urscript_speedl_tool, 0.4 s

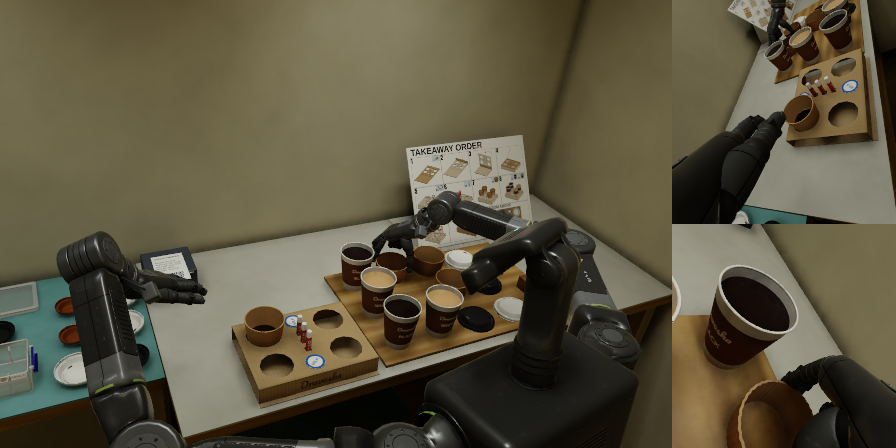R 215 878 1285, 0 100 0, -88 0 47, 82, tips 15 0 125, 24 100 126, 6 95 126, -10 40 63, -21 39 57. L -259 713 799, 0 100 0, -53 0 -85, 30, tips 56 -104 75, 26 -143 96, 4 -153 102, -18 -145 97, -40 -123 85. Base. Camera 933, 4 51 86, 100 -7 0

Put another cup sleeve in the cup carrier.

speedl(in_tool([-0.001, 0.001, -0.007, 0.00, 0.00, 0.00]), a=5) # right
rq_move(79) # right
set_thumb([0.002, 0.003, 0.001]) # right
set_index([-0.002, -0.002, 0.000]) # right
set_middle([0.000, -0.005, 0.000]) # right
set_ring([0.000, 0.000, -0.006]) # right
set_little([0.000, 0.000, -0.008]) # right
speedl(in_tool([0.000, 0.000, 0.000, 0.00, 0.00, 0.00]), a=5) # left
rq_move(177) # left
set_thumb([0.000, 0.000, 0.000]) # left
set_index([0.000, 0.000, 0.000]) # left
set_middle([0.000, 0.000, 0.000]) # left
set_ring([0.000, 0.000, 0.000]) # left
set_little([0.000, 0.000, 0.000]) # left
set_base([0.000, 0.000, 0.000])
